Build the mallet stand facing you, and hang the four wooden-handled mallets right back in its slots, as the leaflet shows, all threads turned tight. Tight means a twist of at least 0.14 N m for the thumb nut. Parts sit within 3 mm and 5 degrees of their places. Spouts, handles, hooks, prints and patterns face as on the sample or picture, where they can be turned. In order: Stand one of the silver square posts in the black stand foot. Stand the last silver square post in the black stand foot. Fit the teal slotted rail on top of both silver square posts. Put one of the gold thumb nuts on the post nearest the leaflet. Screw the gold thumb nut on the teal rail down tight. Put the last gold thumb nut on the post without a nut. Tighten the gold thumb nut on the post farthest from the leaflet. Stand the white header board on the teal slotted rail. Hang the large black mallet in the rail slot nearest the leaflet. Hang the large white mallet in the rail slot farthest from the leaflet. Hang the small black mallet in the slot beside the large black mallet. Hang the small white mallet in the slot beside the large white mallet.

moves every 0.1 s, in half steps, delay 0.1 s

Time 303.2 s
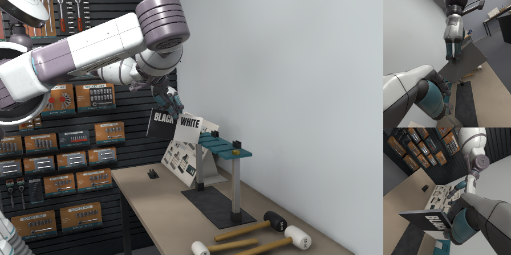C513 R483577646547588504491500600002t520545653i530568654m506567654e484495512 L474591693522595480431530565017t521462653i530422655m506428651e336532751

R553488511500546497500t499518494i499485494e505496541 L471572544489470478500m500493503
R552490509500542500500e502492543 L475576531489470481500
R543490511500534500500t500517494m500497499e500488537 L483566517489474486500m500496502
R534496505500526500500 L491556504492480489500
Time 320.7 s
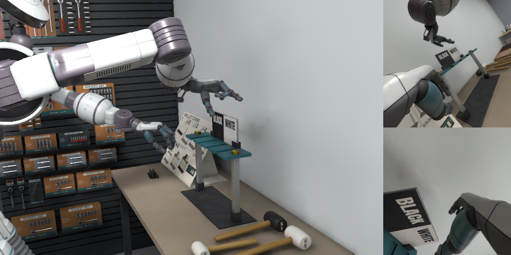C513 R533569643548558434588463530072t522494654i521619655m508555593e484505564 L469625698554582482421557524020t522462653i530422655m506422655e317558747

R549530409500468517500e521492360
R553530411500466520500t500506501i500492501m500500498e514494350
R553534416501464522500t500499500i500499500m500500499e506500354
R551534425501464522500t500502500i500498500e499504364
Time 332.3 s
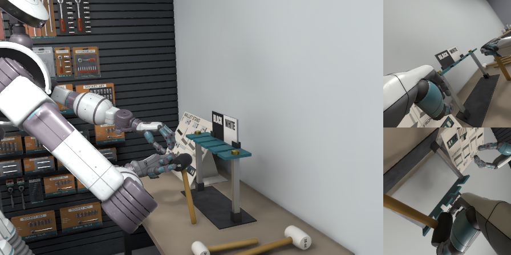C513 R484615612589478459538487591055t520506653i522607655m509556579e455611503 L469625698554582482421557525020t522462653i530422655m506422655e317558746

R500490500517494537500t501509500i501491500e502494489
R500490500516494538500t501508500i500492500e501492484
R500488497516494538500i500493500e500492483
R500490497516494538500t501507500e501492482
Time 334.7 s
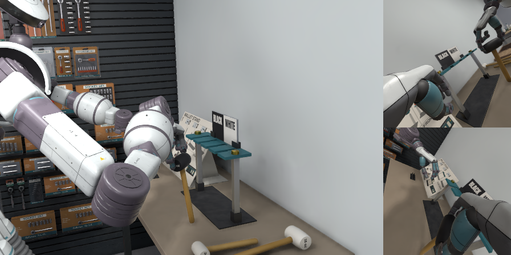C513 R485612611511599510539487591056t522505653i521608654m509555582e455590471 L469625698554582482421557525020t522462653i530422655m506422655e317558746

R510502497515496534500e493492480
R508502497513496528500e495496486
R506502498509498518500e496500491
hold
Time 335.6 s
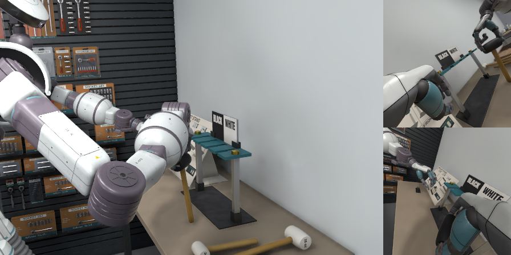C513 R486612611488597520539486591056t522505653i521608654m509555582e454589469 L469625698554582482421557525020t522462653i530422655m506422655e317558747

Rt499509500i501492500m500500501
Rt500519500i502482500
Rt500530498i503471498
R500498500499500498500t501534497i503468497m500500498
R500492500498500494500t501535496i503467496m500500497
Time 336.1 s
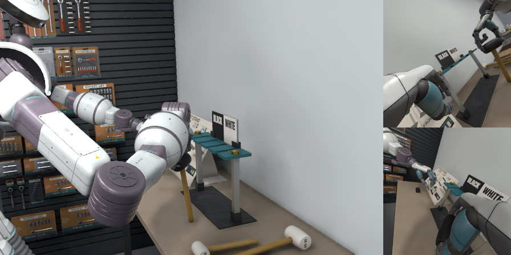C513 R486612610489597519539486591054t521506653i522606654m509555583e454589469 L469625698554582482421557525020t522462653i530422655m506422655e317558747

R500482503497502492500
R499470508497504492500m500501498
R499460518498508494500
R497460540500514497500
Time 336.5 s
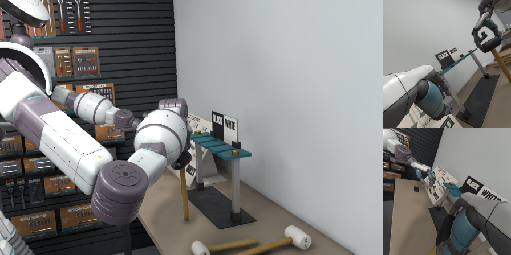C513 R486609612493598518541487590054t521507653i521606654m509556579e456589471 L469625698554582482421557525020t522462653i530422655m506422655e317558747

R496464562502520499500
R495472588502526503500
R495478604502532503500
R492480610502538503500
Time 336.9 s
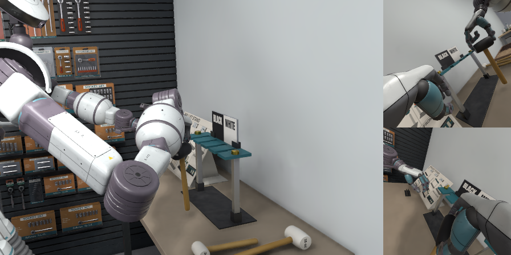C513 R486604628495598520556486582054t521507653i521606654m509556579e462595488 L469625698554582482421557525020t522462653i530422655m506422655e317558747

R488480608504538502500
R486474602505538504500
R487474597505538504500
R489474590502540503500e508516628
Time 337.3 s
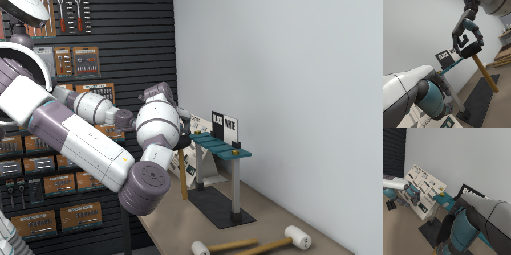C513 R484601648496597524576487564054t521507653i521606654m509556579e465603514 L469625698554582482421557525020t522462653i530422655m506422655e317558747

R495476584502540503500e505508621
R502478570502536503500e502504603
R509482556502530503500e499502583
R516486538501522502500e503498558
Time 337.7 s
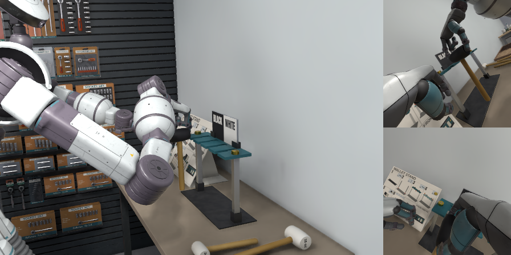C513 R485598663499596526590489543054t520507653i521606654m509556579e465604535 L469625698554582482421557524020t522462653i530422655m506422655e317558746

R522486526502514499500e505492536
R524492515t503534497m500500499e504494519
R522492509e504494509
R515494504500502500500e505494504
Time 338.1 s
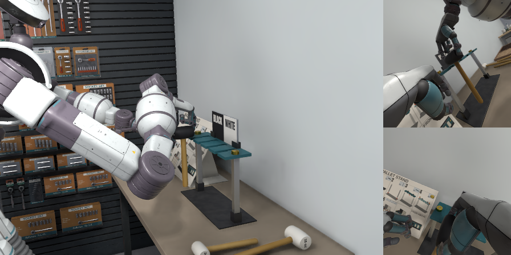C513 R489597667501596527592489537054t521506653i521606654m509556579e466603540 L469625698554582482421557525020t522462653i530422655m506422655e317558747

R508494501e504494502
R503492500e503496500
Re503498500
hold
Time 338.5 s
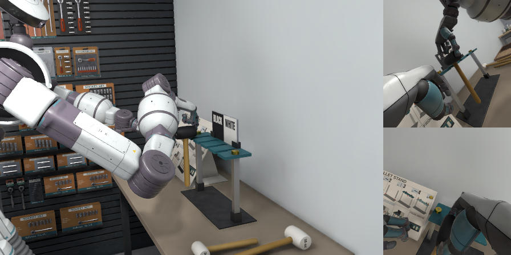C513 R491597668501596527593489536054t521506653i521606654m509556578e466603541 L469625698554582482421557525020t522462653i530422655m506422655e317558747

hold
hold
hold
hold
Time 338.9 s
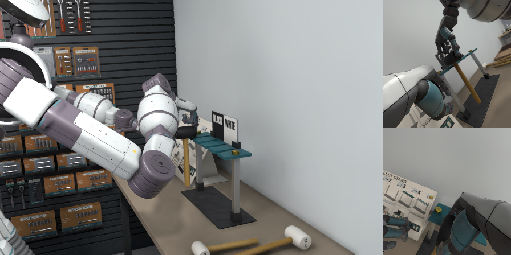C513 R491597668501596527593489536054t521506653i521606654m509556578e466603541 L469625698554582482421557525020t522462653i530422655m506422655e317558747

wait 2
R500492500
R504492502
R514492505
R522492509498502501500
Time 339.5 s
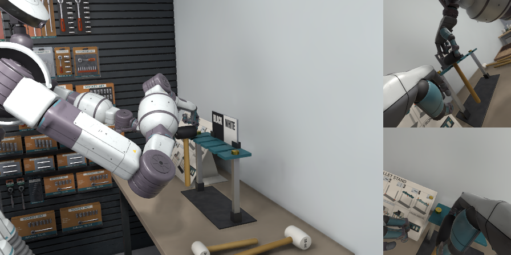C513 R492597668501596527593489536054t521506653i521606654m509556578e466603542 L469625698554582482421557525020t522462653i530422655m506422655e317558747

R528492511
R531494512500500500500
R531496512
R527494510
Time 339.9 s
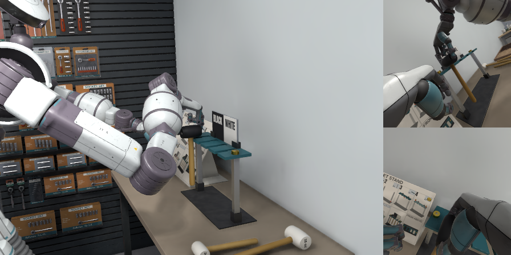C513 R498597671500596527593490536054t521506653i521606654m509556578e467601543 L469625698554582482421557524020t522462653i530422655m506422655e317558747

R520492507
R512492503e506492501
R506492501e504494499
Re503494498
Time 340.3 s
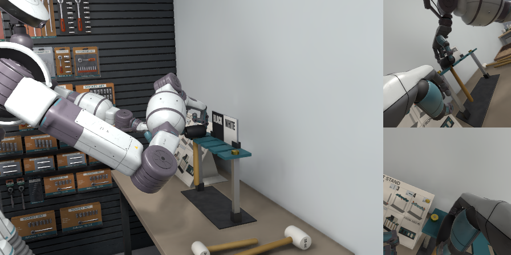C513 R502597672500596527593490536054t521506653i521606654m509556578e468600545 L469625698554582482421557525020t522462653i530422655m506422655e317558747

hold
hold
hold
R500494500
hold
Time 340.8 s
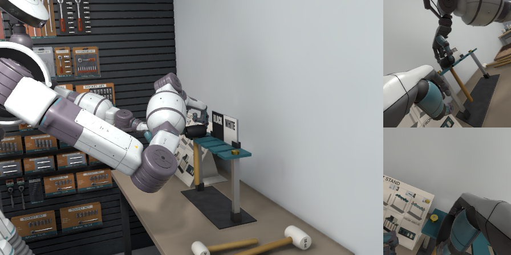C513 R502597672500596527593489536054t521506653i521606654m509556578e468600544 L469625698554582482421557525020t522462653i530422655m506422655e317558746

R503496500500502500500
R503496500
R502500499
R502500499
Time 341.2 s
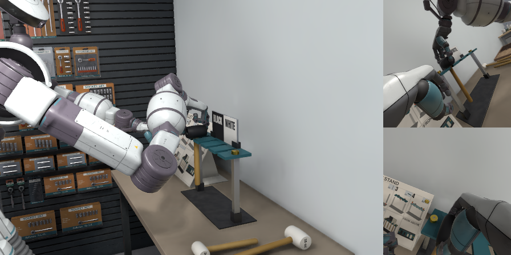C513 R503598672501596527593490535054t521506653i521606654m509556578e468600545 L469625698554582482421557525020t522462653i530422655m506422655e317558746

R500500497
R499498498
hold
hold
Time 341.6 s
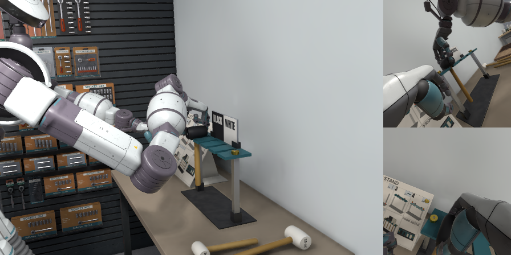C513 R503599672501596527593489535054t521506653i521606654m509556578e468600544 L469625698554582482421557525020t522462653i530422655m506422655e317558746

hold
hold
hold
R499494498
hold
hold
hold
R499494498
hold
hold
Rt504535496
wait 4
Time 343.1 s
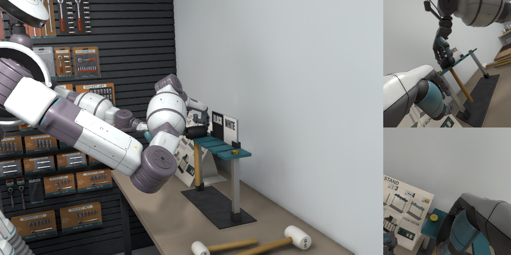C513 R503599672501596527593489535054t521507653i521606654m509556578e468600544 L469625698554582482421557525020t522462653i530422655m506422655e317558746

R499500498t502528498i502474498
Rt501510500i501490500
Rt500499500i500501500
R500498500
Ri500501500
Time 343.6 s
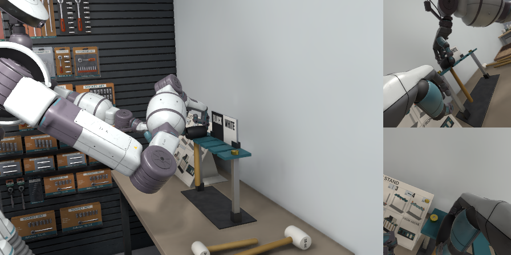C513 R502599672501596527593489535058t521504653i521608654m509556578e467600544 L469625698554582482421557525020t522462653i530422655m506422655e317558746

Rt501500500
R500500500t500498500i500502500
Rt500495500i500507500m500499504
Rt500495500i500507500m500499507
Rt500498500i500504500m500500507
